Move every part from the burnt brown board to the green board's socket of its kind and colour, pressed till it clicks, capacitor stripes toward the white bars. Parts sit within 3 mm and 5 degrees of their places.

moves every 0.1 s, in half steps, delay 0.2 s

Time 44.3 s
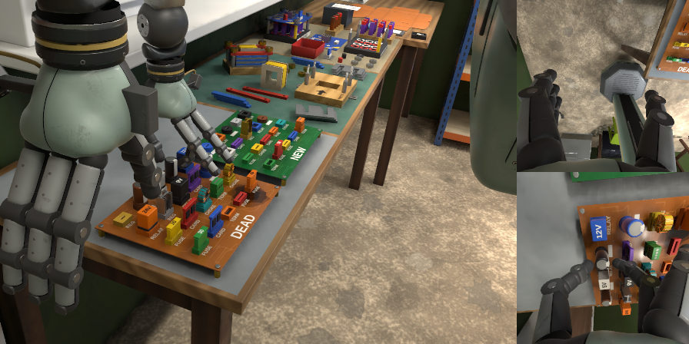C530 R466604439503600498592496462028t500477645i523603629m500522646r477600632e521502476 L469563335501600500535500594126t500576645i523426647m500426647r477426647e486473266

hold
hold
hold
R503498503
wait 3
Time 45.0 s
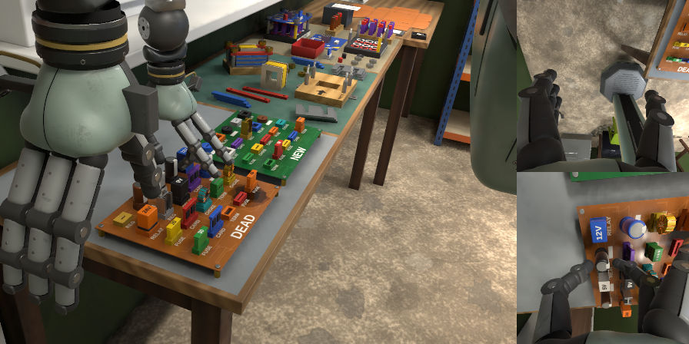C530 R466605440503600498592496462028t500477645i523603629m500522646r477600632e521502476 L469563335501600500535500594126t500576645i523426647m500426647r477426647e486473266

R503500500501500501500t500503500m500497500r500503497
Rt500504500m500496500
Rt500504500m500496500
Rt500504500m500496500
Rt500499500m500496500
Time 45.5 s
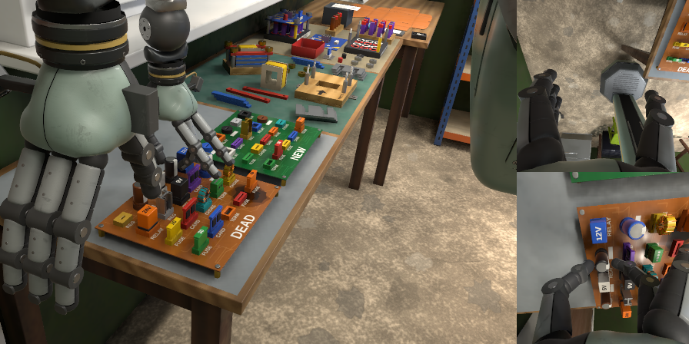C530 R466605440503600499592497462024t500478645i523603629m500520646r477599632e521502476 L469564335501600500535500594126t500576645i523426647m500426647r477426647e486473266

Rm500499500
Rt500512496i500499501m500482493r500502498
Rt500525488i500496504m500465480r500499501
Rt500534481i500493506m500456468r500496503
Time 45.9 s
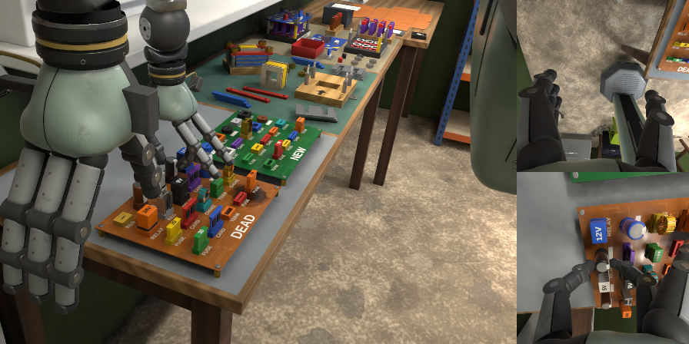C530 R466605440503600499592497462020t500479645i523603629m500517646r477599632e521502476 L469563335501600500535500594126t500576645i523426647m500426647r477426647e486473266

Ri500493506r500494504
Rt500532482i500493505m500456468r500494504
R503492500i500493505r500493504
R503486500i500494504r500493504
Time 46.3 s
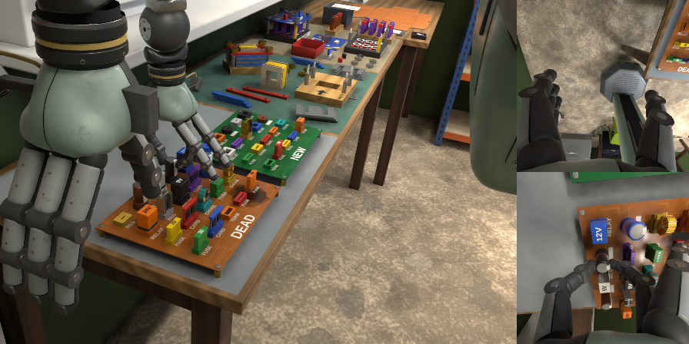C530 R466605440503600499592497462015t500482644i523596635m500515645r477593637e521502476 L469564335501600500535500594126t500576645i523426647m500426647r477426647e486473266

R501480499i500493504r500493504
R501472499r500493504
R503468500i500495503r500493504
R506474503t500531483i500494503r500493503
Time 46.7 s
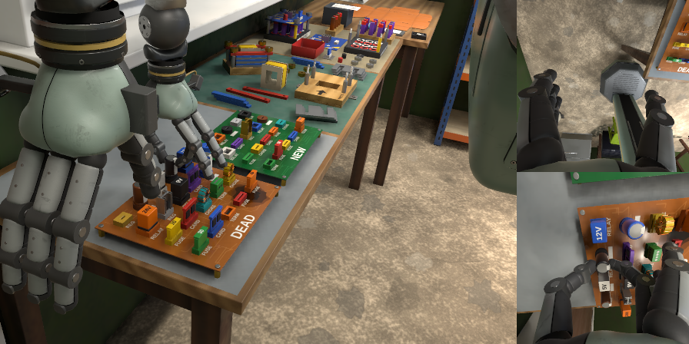C530 R466604440503600499592497462015t500483644i523589640m500515645r477586641e521501477 L469564335501600500535500594126t500576645i523426647m500426647r477426647e486473266

R506466511
R511458526
R523462553i500497501
R534470578
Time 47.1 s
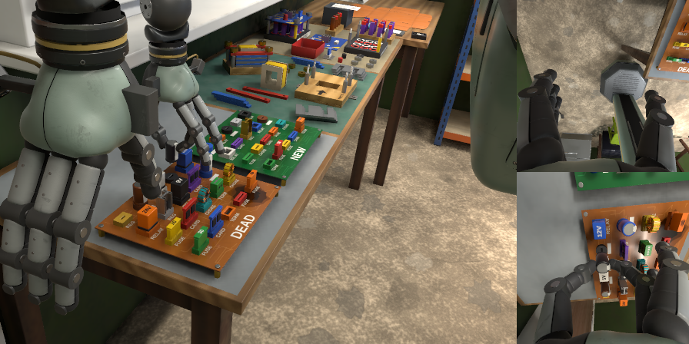C530 R466596441502600499592497462015t500483644i523581644m500515645r477578645e523498478 L469564335501600500535500594126t500576645i523426647m500426647r477426647e486473266

R541482594499500499500
R541494597
R541500599499500496500e548496540
R541500597e543494533
